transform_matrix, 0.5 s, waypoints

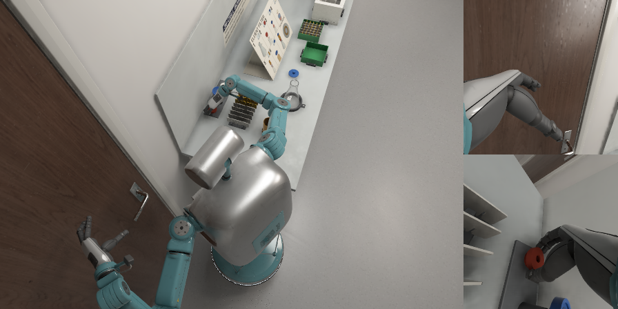R 576 -325 837, 37 1 -93, 6 100 4, 50, tips 15 12 125, 24 77 126, 6 77 125. L 205 405 1328, 57 -60 -56, -82 -45 -34, 96, tips 15 12 123, 21 -106 124, 4 -106 125. Base. Camera -261 260 2262, 35 -29 -89, -70 -71 -5
right matrix: -0.928 0.056 0.369 0.576 0.065 0.998 0.014 -0.325 -0.368 0.037 -0.929 0.837; gripper: 0.050; thumb: 0.015 0.012 0.125; index: 0.024 0.077 0.126; middle: 0.006 0.077 0.125
left matrix: 0.048 -0.823 0.565 0.205 -0.658 -0.452 -0.602 0.405 0.751 -0.343 -0.564 1.328; gripper: 0.096; thumb: 0.015 0.012 0.123; index: 0.021 -0.106 0.124; middle: 0.004 -0.106 0.125
base: 0.000 0.000 0.000

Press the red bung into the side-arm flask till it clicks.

right matrix: -0.927 0.056 0.370 0.577 0.066 0.998 0.014 -0.326 -0.368 0.037 -0.929 0.837; gripper: 0.028; thumb: 0.016 0.030 0.122; index: 0.023 0.067 0.124; middle: 0.006 0.069 0.123
